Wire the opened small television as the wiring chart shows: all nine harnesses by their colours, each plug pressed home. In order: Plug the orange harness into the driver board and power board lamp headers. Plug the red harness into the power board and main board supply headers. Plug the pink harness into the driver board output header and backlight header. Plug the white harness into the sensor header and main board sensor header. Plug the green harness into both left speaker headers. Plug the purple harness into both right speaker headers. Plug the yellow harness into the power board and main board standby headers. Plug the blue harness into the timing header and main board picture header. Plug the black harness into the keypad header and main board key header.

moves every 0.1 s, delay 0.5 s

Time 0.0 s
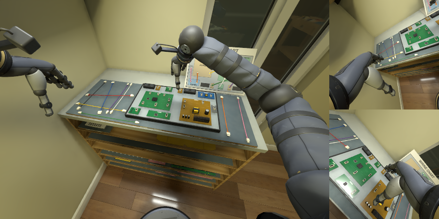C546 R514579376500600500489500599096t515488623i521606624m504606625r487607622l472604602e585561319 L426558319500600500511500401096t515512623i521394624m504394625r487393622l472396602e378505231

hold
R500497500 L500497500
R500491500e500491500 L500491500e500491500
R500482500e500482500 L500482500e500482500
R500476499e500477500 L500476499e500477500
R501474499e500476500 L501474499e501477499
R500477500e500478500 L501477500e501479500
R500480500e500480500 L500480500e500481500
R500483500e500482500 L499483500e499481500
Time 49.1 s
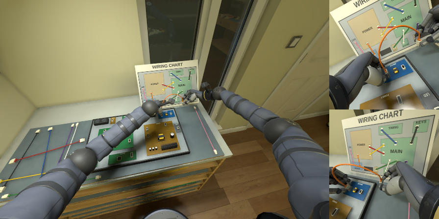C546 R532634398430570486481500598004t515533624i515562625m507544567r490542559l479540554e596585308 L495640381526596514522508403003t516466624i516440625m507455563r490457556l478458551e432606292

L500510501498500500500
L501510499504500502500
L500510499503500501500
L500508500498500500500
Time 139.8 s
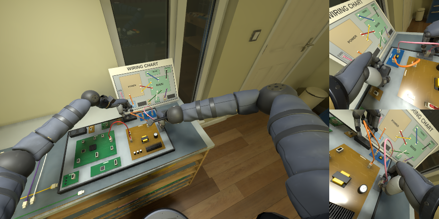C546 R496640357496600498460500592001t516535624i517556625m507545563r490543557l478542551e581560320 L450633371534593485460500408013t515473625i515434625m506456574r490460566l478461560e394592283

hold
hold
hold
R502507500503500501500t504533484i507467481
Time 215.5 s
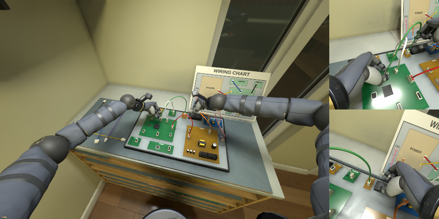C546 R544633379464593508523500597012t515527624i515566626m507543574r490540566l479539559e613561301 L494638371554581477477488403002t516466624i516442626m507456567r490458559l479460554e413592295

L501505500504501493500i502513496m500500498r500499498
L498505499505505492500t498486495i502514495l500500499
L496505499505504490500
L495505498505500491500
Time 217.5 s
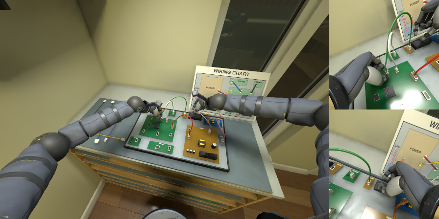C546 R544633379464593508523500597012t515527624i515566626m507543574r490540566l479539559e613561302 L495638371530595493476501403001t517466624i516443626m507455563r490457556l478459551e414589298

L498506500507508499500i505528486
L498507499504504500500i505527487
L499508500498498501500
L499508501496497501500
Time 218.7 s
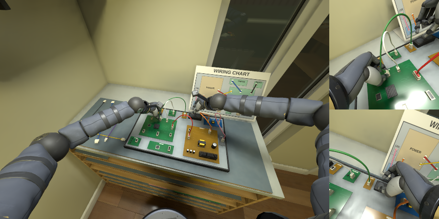C546 R544633379464593509523500597012t515527624i515566626m507543574r490540566l479539559e613561302 L494639372529596496477503403000t512464623i517444626m507455563r490457556l478459551e413590297

L503509497504500500500t510464481i507535480
L502510497507500499500
L502510499501500500500
L501511501494500501500
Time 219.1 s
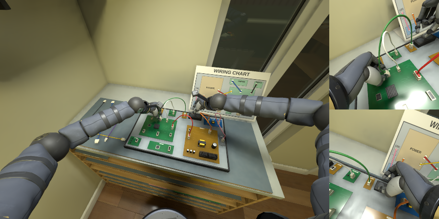C546 R544633379464593508523500597012t515527624i515566626m507543574r490540566l479539559e613561302 L494639372529596496477503403000t512464623i517444626m507455563r490457556l478459551e413590297

L501511500497500501500
L502511498504500500500
L503512498503501500500t508466483i508537478
L502512499497501501500e503499502
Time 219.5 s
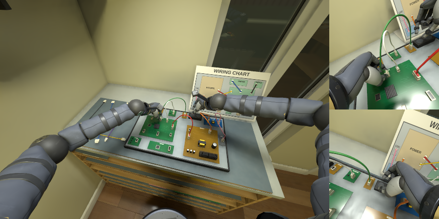C546 R544633379464593509523500597012t515527624i515566626m507543574r490540566l479539559e613561302 L495639372530595502477509403000t512464623i516444626m507455563r490457556l478459551e413592296

Le504497503
hold
Lt511465483i508538477
L502508497
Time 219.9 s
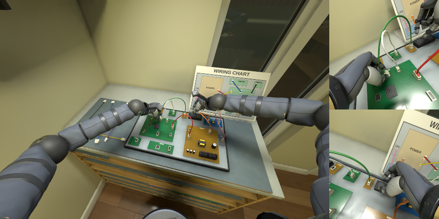C545 R544633379464593509523500597012t515527624i515566626m507543574r490540566l479539559e614561302 L494639372531595503477510403000t511464623i516444626m507455563r490457556l478459551e412592295

Lt513467485i507536479
L501503498498500500500t511474490i505530485
L501497500497500498500t511478493i504526489
L499494501493500494500t510481494i503523490
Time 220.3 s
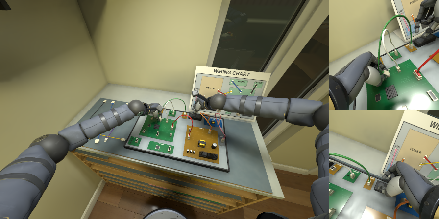C546 R544634379464593508523500597012t515527624i515566626m507543574r490540566l479539559e613561301 L494640372530595500476507403000t506463622i517445626m507455563r490457556l478459551e413591296

L498493500490499490500t511483495i503520492m500500499
L497492500489499488500t510489498i501512496r499500499
L497495499488499487500t509492499i501508497r499500500
L498497500490499489500m500500502r500500501l501500501
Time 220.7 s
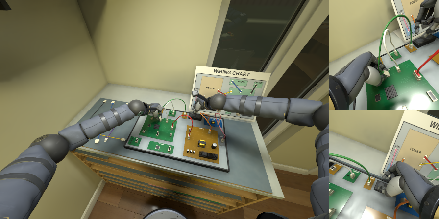C546 R544634379464593508523500597012t515527624i515566626m507543574r490540566l479539559e613561301 L494640372531595499477506403000t506463623i517445626m507455563r490457556l478459551e413591296

L499498500492500492500t504491498i501508497
L500498500495500495500m500500502r500501502l501500501
L500499500t502491498m500501502l500500501
Lt501491498
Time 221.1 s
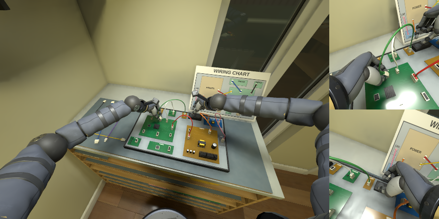C546 R544633379464593508523500597012t515527624i515566626m507543574r490540566l479539559e613561301 L494636371547587484478494403002t510467625i517445626m507455562r490457556l478459551e412590296

Lr500500501l500501501
Lm500500501
hold
hold
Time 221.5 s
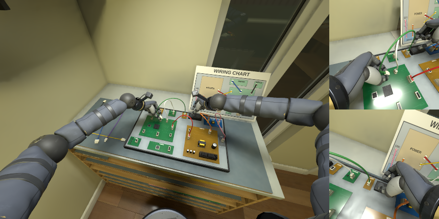C546 R544634379464593508523500597012t515527624i515566626m507543574r490540566l479539559e613561301 L494636371554581477478488403002t511467625i516445626m507455564r490458558l479459552e412591295

L501500500501499505500
L501500500501497510500
L502500500501496513500
L501501500500495514500
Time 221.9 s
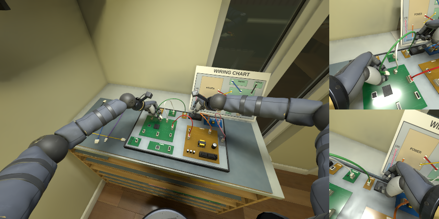C546 R544634379464593508523500597012t515527624i515566626m507543574r490540566l479539559e613561301 L494636371554581477478488403002t510467625i516445626m507456566r490458559l478460553e412591295

L502500500501495514500e508486510
L502501500501496514500t505491498
L501501500501496514500
L501501500500496513500
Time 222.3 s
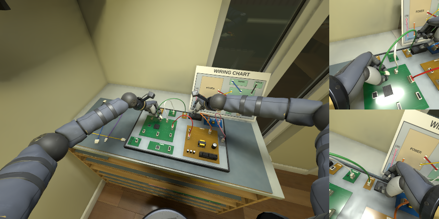C546 R544634379464593508523500597012t515527624i515566626m507543574r490540566l479539559e613561301 L494636371546586479482487403002t510467625i516445626m507456566r490458559l478460553e414588297

L502501500500496513500
L502501500501496514500
L502501500501496511500t503489497i501510497
L501503500500497508500t503490497i501509497
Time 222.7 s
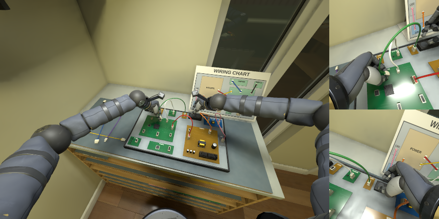C546 R544633379464593508523500597012t515527624i515566626m507543574r490540566l479539559e613561301 L494637371529594483491485402002t511468625i516445626m507456566r490458559l478460553e418583302

L500504500500499504500
L500503500t503491498
L500503501
L502502501500499500500
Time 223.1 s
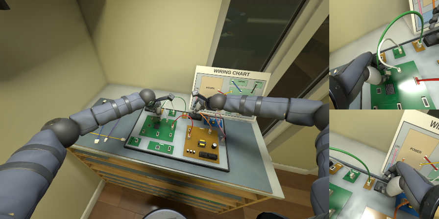C546 R544633379464593508523500597012t515527624i515566626m507543574r490540566l479539559e613561301 L494637371509599485502485401002t512468625i516444626m507456566r490458559l478460553e425580305

L503501501501498499500
L503500501502498498500
L502500500503499496500
L500501500504500493500
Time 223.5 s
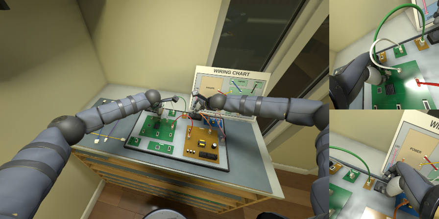C546 R544633379464593508523500597012t515527624i515566626m507543574r490540566l479539559e613561301 L494639372506599486503485401002t513468625i516445626m507456566r490458559l478460553e427580305

L497501500505503491500t503489497
L496501499506505490500t503488497i502511497m500500499r500500499
L495502498506502490500t503487496i502512496m500499498r500500498l501499499
L494502498504496491500t503488497i502511496
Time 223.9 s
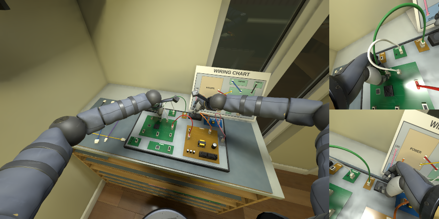C546 R544633379464593508523500597012t515527624i515566626m507543574r490540566l479539559e613561301 L495639372508599488505487401002t513468625i516445626m507456566r490458559l478460553e427581305

L495502498502498494500t503487497i502513496m500500498r500499499l500499499e488503494
L496501498501503498500t502485496i502514495r500499499l500499499
L499501500498503503500t502489497i501510496m500500499
L503501501496500506500t502490498i501510497
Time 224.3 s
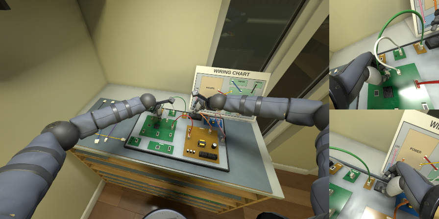C546 R544634379464593508523500597012t515527624i515566626m507543574r490540566l479539559e613561301 L494639372523597496500496400002t513468625i516445626m507456565r490458558l478459553e418585301

L505500501497498505500m500500501r500501501l501501501
Lt503489497i502511497m500500502
Lt503487497i502512496
Lt503486496i502514495m500500499r500500499
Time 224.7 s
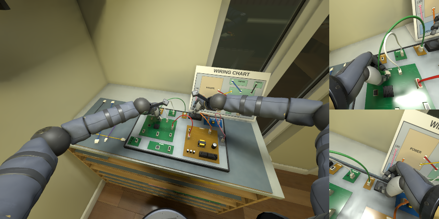C546 R544633379464593508523500597012t515527624i515566626m507543574r490540566l479539559e613561301 L493640372526596496500496400002t513467625i516444626m507455564r490457557l478458552e416585300

L501502500t504484495i503516494m500500499r500499499l500500499
L502503500498498500500t505476491i505524490
L503503500497496501500t506467486i506532484
L504504499501501500500m500500499l500499500
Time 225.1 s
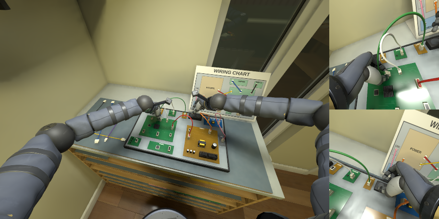C546 R544633379464593508523500597012t515527624i515566626m507543574r490540566l479539559e613561301 L494639372522597494502494400002t512467625i516444627m507455565r490458558l479459552e418584302

L503505499507508498500r500500499
L502506498505506498500
L502507498499499500500
L503507499496497501500
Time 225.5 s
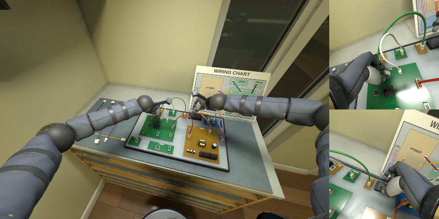C546 R544633379464593508523500597012t515527624i515566626m507543574r490540566l479539559e613561301 L494640372522597493504492400001t512467625i516445626m507455564r490457557l478459552e420584302

hold
hold
hold
L504505496502497500500
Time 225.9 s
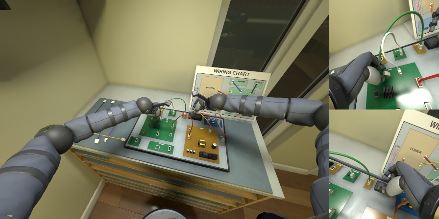C546 R544633379464593508523500597012t515527624i515566626m507543574r490540566l479539559e614561301 L494640372523597497499498400000t508466624i517446626m507455563r490457556l478458551e418585301

L506504494505495499500
L505506494508502498500
L504508495509509497500
L503509496503505499500
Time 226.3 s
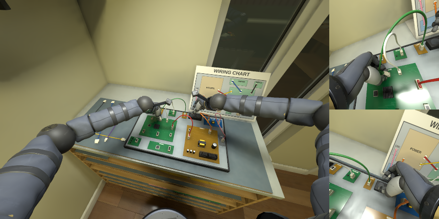C546 R544633379464593508523500597012t515527624i515566626m507543574r490540566l479539559e613561301 L494640373522597496501495400000t507465624i517447626m507455563r490457556l478458551e419585301

L504509497497498500500
hold
hold
hold
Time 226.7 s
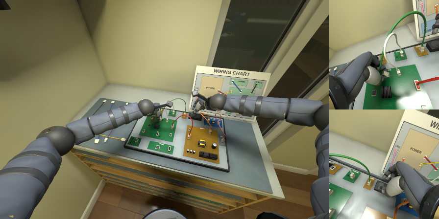C546 R544633379464593508523500597012t515527624i515566626m507543574r490540566l479539559e613561301 L495640372524597505501505400000t504463623i517447626m507455563r490457556l478458551e416587299

hold
L506507496498498501500
L507505495498496501500
L507506494503502499500e498503498
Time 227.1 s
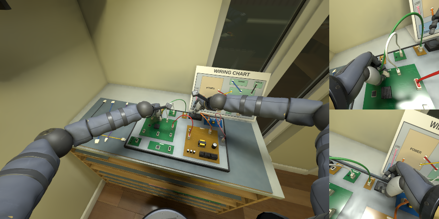C546 R544633379464593508523500597012t515527624i515566626m507543574r490540566l479539559e613561301 L495640372525597505502505400000t503462622i517446626m507455563r490457556l478458551e416588299

L505509494507509498500
L503509495503505499500
L500509497497498500500t519479493l500500499
Lt519482494i503515491
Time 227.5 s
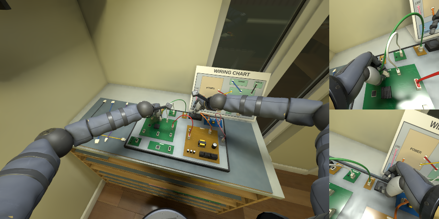C546 R544633379464593508523500597012t515527624i515566626m507543574r490540566l479539559e614561301 L495640372524597505504504400000t503462622i517446626m507455563r490457556l478458551e418588300

L501503501499499500500t511490496i501502499
Lt509490497
L500502500t509489496i500502499
Lt509490497
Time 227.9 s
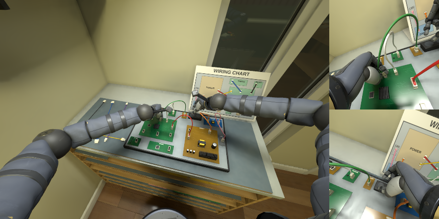C546 R544633379464593508523500597012t515527624i515566626m507543574r490540566l479539559e613561301 L496641370525596508499509400000t502449617i520469616m507455563r490457556l478458551e416588299

Lt508496499i500499501l501500501
Lt507501501i499494503m500501501r500500501
Lt507506503i498490505m500502502r500501502l501501502
Lt507508505i498487507m500502503r500501503l500501503
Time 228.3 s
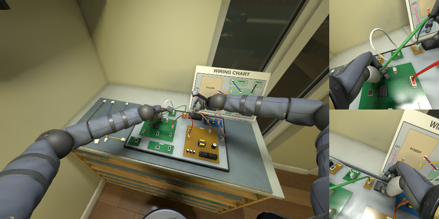C546 R544633379464593509523500597012t515527624i515566626m507543574r490540566l479539559e613561302 L496642370525597507501507400000t508445617i521472615m507454563r490457556l478458551e416589299

L500503500m500501504r500501503l500501503
Li498491505m500501505r500501503l500501503
Lt507505504i499494503
Lt507505503i499495502r500500502
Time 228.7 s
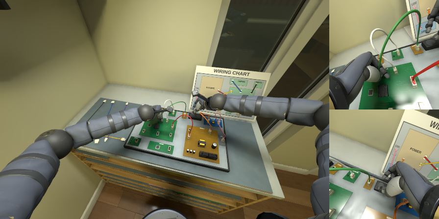C546 R544633379464593508523500597012t515527624i515566626m507543574r490540566l479539559e613561301 L496642370525597507501507400000t508446618i521470616m507454564r490457557l478458551e416589299

Lt508503502i500497501
Lt508502501i500498501
Lt508501501m500501502r500500499
Lt508500501i500497502l501500499
